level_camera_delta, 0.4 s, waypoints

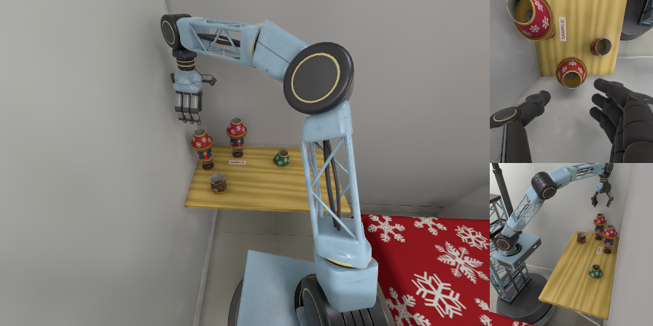R -215 378 633, -6 100 -1, -12 -2 -99, 77, tips 0 -51 176, 30 49 178, 0 49 178, -30 49 177. Base. Head 10 48. Camera 723, 0 74 67, 100 0 0

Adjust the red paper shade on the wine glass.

R498593496501466502499t500501500i500499500m500499500r500499500
